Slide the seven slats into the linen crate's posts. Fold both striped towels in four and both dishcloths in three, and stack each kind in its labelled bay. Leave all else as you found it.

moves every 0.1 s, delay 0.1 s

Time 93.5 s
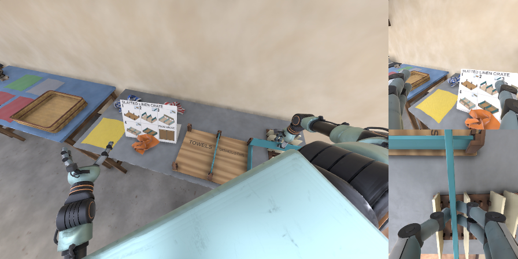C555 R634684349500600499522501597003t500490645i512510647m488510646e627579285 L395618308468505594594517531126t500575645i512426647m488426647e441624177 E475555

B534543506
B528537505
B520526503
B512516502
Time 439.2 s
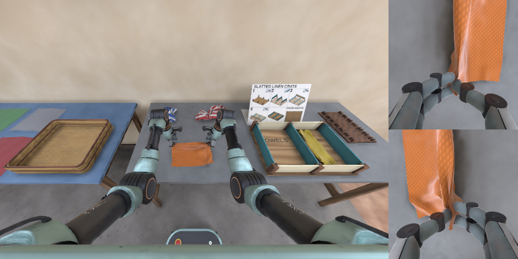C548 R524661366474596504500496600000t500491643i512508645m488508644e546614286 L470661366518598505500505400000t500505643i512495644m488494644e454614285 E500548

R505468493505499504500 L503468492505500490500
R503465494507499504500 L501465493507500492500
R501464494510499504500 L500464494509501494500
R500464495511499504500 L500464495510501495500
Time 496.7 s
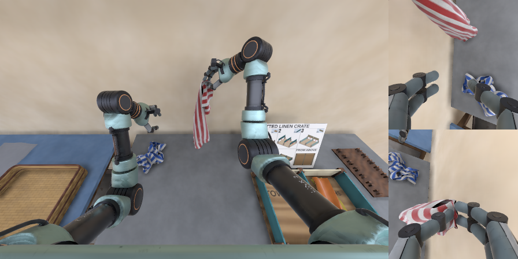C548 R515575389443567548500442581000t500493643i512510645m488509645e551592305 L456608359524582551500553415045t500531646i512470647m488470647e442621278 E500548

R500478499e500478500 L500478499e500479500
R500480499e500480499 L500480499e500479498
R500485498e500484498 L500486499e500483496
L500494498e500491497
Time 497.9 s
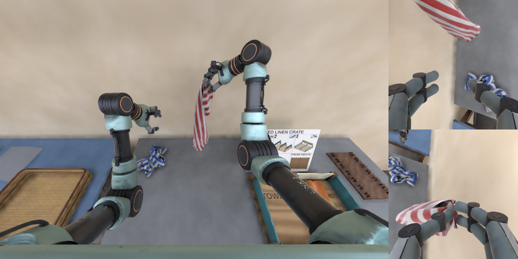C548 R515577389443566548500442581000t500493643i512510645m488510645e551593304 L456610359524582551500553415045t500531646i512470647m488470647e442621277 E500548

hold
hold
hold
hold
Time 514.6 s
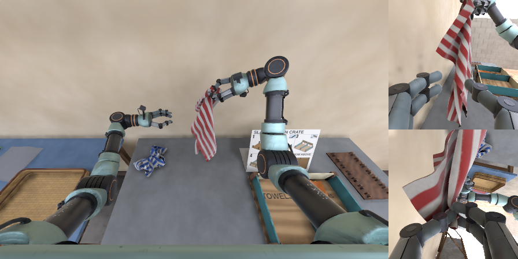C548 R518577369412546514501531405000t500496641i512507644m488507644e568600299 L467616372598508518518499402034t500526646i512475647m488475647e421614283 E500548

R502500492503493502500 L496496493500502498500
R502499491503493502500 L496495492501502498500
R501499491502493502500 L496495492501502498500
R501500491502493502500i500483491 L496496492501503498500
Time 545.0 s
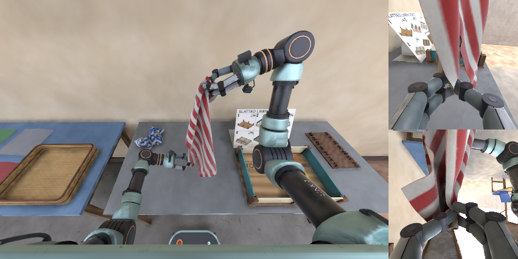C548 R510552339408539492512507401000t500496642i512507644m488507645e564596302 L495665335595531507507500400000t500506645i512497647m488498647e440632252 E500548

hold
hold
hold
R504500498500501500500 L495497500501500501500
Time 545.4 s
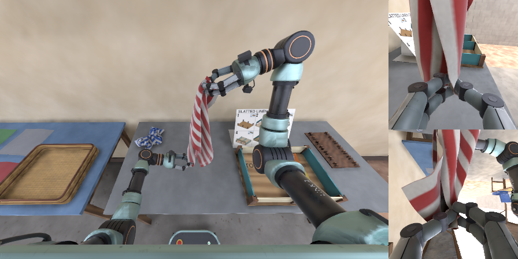C548 R510552339408539492512508401000t500496642i512507644m488507645e564596302 L494665335595531507507500400000t500506645i512497647m488498647e440632253 E500548

R509501498499501500500 L489494501
R515504501498502500500 L480490504502499502500
R520506503496504500500 L474487508504499503500
R525509504495505500500 L468483510505499504500
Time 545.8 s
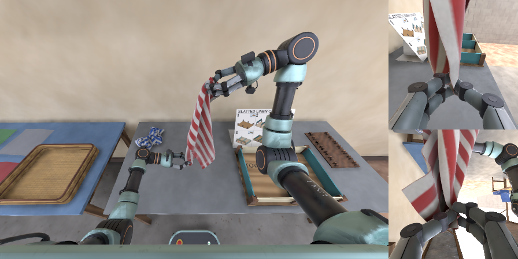C548 R513553340408539493510506401000t500496642i512507644m488507645e568597302 L490663336594533508508501400000t500506645i512497647m488498647e436632253 E500548

R528511504495505500500 L464478511505499505500
R528513505495505500500 L464476512505499505500
R528514505495506500500 L465474513505499505500
R526515505495505500500i500482491 L470473513505499505500
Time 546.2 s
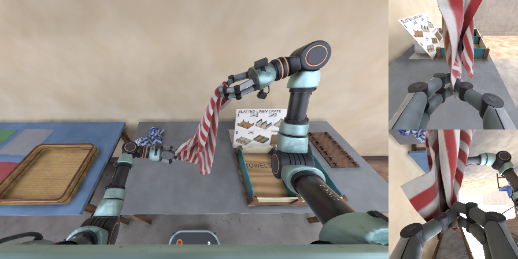C548 R524557342408538497503499400000t500496642i512507644m488507645e580599297 L475654342591539512509509401000t500506645i512497647m488498647e425630255 E500548

R526516505495505500500 L472472513505499505500
R524517506495505499500 L475471513505499505500
R524518506495506500500t500520487 L476469514506498506500
R524520506495506500500 L477466514506498506500
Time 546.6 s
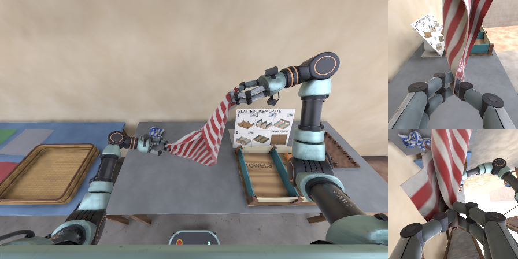C548 R534563345408538501496492400000t500496642i512507644m488507645e591601291 L464645347589544515509516402000t500506645i512497647m488499647e415625259 E500548

R523521506496505500500 L478464513506499505500
R522522507496505500500 L479462514506499505500
R521524507495505500500 L481461515506499506500t500471481
R520526506495506500500 L484459515506498506500
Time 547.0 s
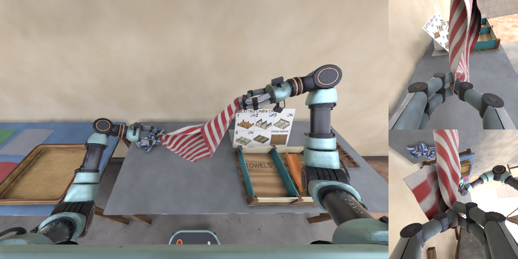C548 R545573349408539506487484402000t500496642i512507644m488507645e600602285 L453628354584550522509526404000t500506645i512497647m488499647e407620265 E500548

R517526506495506500500 L487459515506498506500
R515526506495506500500 L493459515506499506500
R512525505495505501500 L498460515506499506500
R510526505495505501500 L503460516505499505500
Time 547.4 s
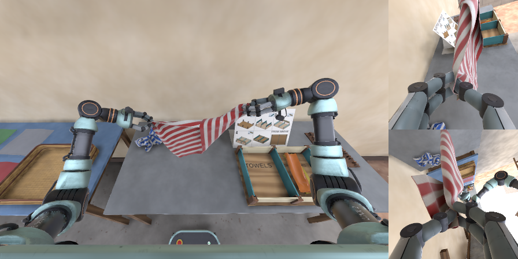C548 R552585352409539511479477405000t500496642i512507644m488507645e604604279 L448611361578556528509535407000t500506645i512498647m488499647e403613273 E500548

R508527505495506501500 L507459516505498505500
R507528504495506500500 L511459516506498505500
R507529503495506500500 L514458516506499506500
R506529504495506501500 L516460516505499506500
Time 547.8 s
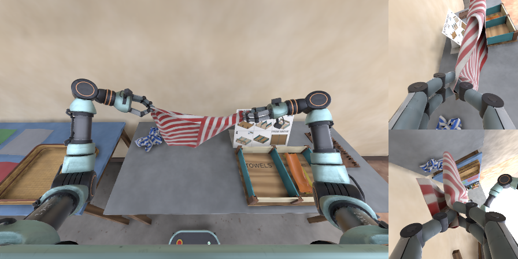C548 R556597355409539515472469409000t500496642i512507644m488507645e605607273 L450594369573559534508543410000t500506645i512498647m488499647e408607285 E500548

R505529504495506501500 L518462516505499505500
R502530504495506501500 L519465515506498505500
R500531504494506501500 L520468514506498505500
R496532504494507501500 L524469513506499505500
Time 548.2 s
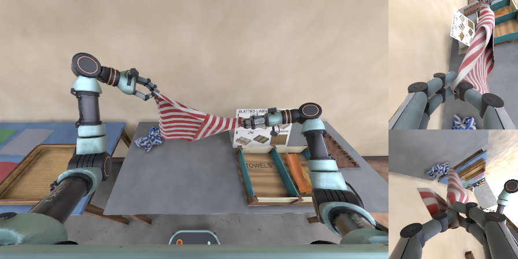C548 R558609357410538520465462414000t500496642i512507644m488507645e604611269 L457578376568562540505550413000t500506645i512498647m488499647e419599297 E500548

R493532505494507501500 L528472513505499506500
R490533505494507501500 L532474512505498506500
R488533506494507502500 L536475512505499505500
R487529504495506501500 L534479510505499504500
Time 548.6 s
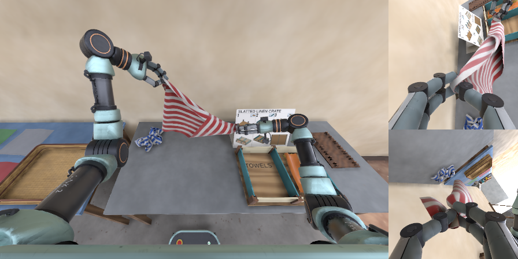C548 R555624360411539525458454422000t500496642i512507645m488507645e599616267 L469567382562564546503556417000t500505645i512498647m488499647e434590305 E500548

R486526503496505501500 L530483507504499504500
R489518502497504501500 L522488504503499503500
R492513501497503500500 L515492502
L507496501
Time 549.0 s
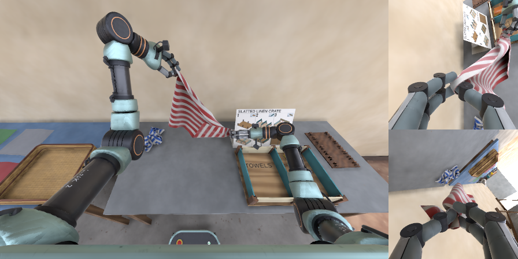C548 R550635362412538529453448429000t500496642i512507645m488507645e593620266 L482560386558565550500561421000t500505645i512498647m488499647e447584308 E500548

L501498500501500500500
R499499499
hold
L500499498
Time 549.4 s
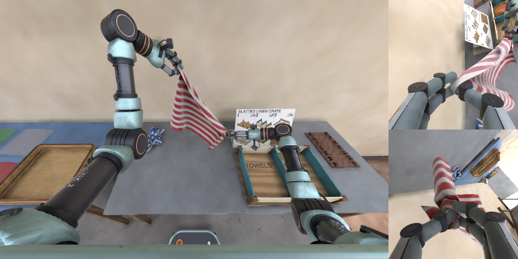C548 R549636362413539530452447430000t500496642i512507645m488507645e592620266 L484559387557564550500562421000t500505645i512498647m488499647e448583308 E500548

R500499499
hold
hold
hold
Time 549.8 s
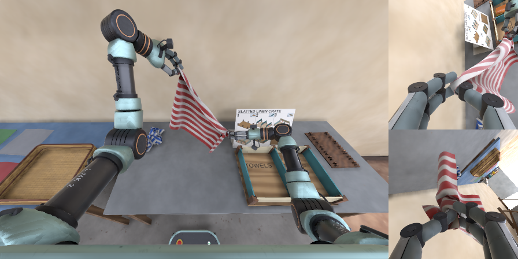C548 R549636362413539530452447430000t500496642i512507645m488507645e592620266 L484559387557564550500562421000t500505645i512498647m488499647e449583308 E500548

R500499500
hold
hold
hold
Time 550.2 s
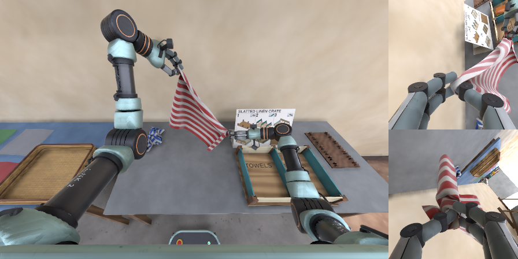C548 R550636363413539530452447430000t500496642i512507645m488507645e592620266 L484559387558564550500562421000t500505645i512498647m488499647e449583308 E500548

hold
hold
hold
Rt500517489i500485492m500484492
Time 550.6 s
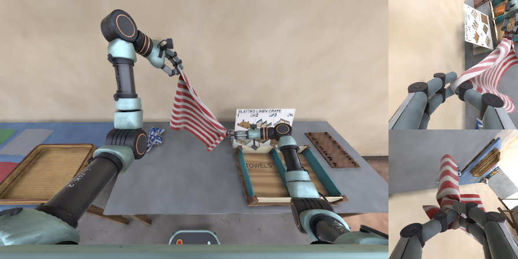C548 R549636363413539530452447430000t500496642i512507645m488507645e592620266 L484559387558564550500562421000t500505645i512498647m488499647e449583308 E500548

Rt500503497i500497497m500497497
Rt500486503i500511501m500511501
Rt500480504i500516502m500516502
Rt500479504i500516503m500517502
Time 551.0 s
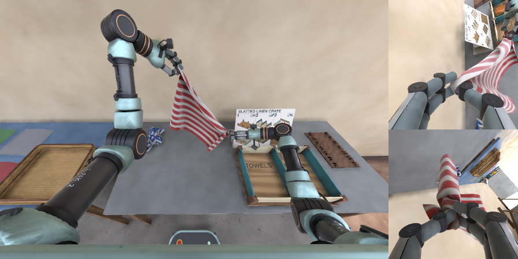C548 R549636363413539530452447430000t500494641i512509644m488509644e592620266 L484559387558564550500562421000t500505645i512498647m488499647e449583308 E500548

Rt500489502i500509502m500509502
Rm500503500
hold
hold
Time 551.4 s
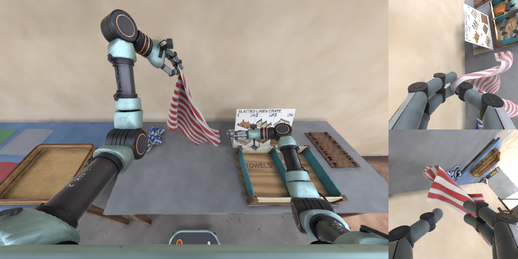C548 R549636363413539530452447430032t500475646i512524647m488524647e592620266 L484559387558564550500562421000t500505645i512498647m488499647e449583308 E500548

Rt500501500i500499500
hold
hold
hold
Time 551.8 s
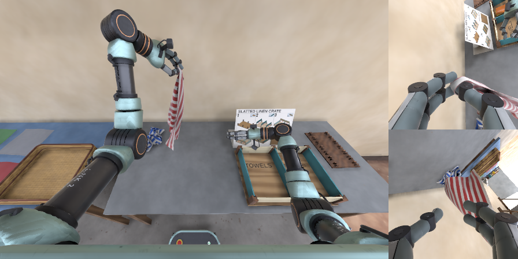C548 R549636363413539530452447430031t500476646i512523647m488523646e592620266 L484559387558564550500562421000t500505645i512498647m488499647e449583308 E500548

hold
R504497497
R510495495
R517492493
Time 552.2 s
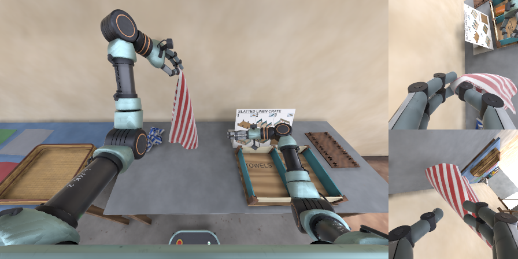C548 R550636362413539530452447430030t500476646i512523647m488523646e592620266 L484559387558564550500562421000t500505645i512498647m488499647e449583308 E500548

R520490492500500501500
R514493494497502503500
R505497496492504505500
R500500497489505506500
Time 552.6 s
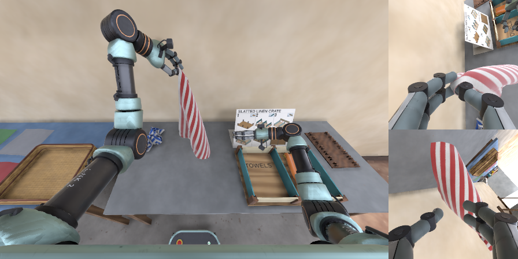C548 R557633360413538530452445431030t500476646i512523647m488523646e598618264 L484559387558564550500562421000t500505645i512498647m488499647e448583308 E500548

R499500498489504506500
R499500498489504506500
R500499498489505506500
R500500497489505506500
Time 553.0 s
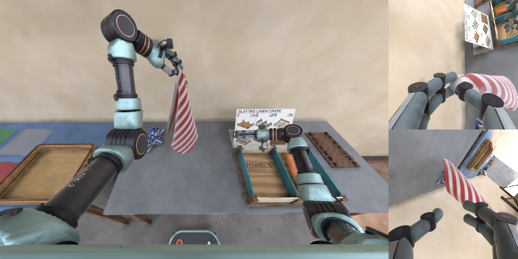C548 R557633359411536530454431444030t500476646i512523647m488523646e599618263 L484559387558564550500562421000t500505645i512498647m488499647e449583308 E500548

R499499497489505506500
R499500498489505506500
R499500498489505506500
R500500498489505506500
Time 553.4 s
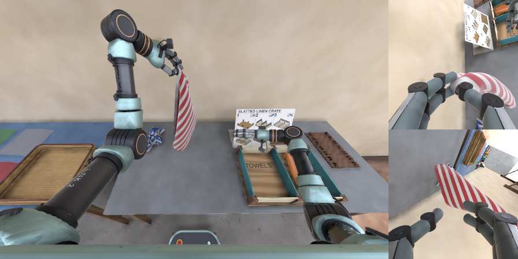C548 R557633359411533531457419461030t500476646i512523647m488523646e599618262 L484559387558564550500562421000t500505645i512498647m488499647e448583308 E500548

R500499498489505506500
R499500497489505506500
R499500497489505506500
R499500498489505506500
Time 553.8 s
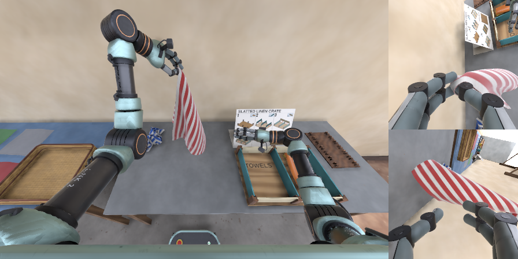C548 R557633358410530532462410478030t500476646i512523647m488523646e599619261 L484559387558564550500562421000t500505645i512498647m488499647e448583308 E500548

R499500498489505506500
R499501498489505506500
R499501498489505506500
R499501498489505506500
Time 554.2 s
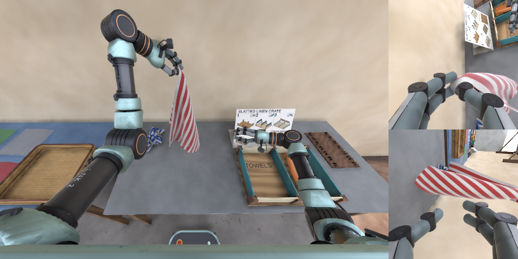C548 R557634358410527534469405496030t500476646i512523647m488523646e599619259 L484559387558564550500562421000t500505645i512498647m488499647e448583308 E500548

R498501498489505506500
R498501498489505506500
R498502498488505507500
R499502498489505506500
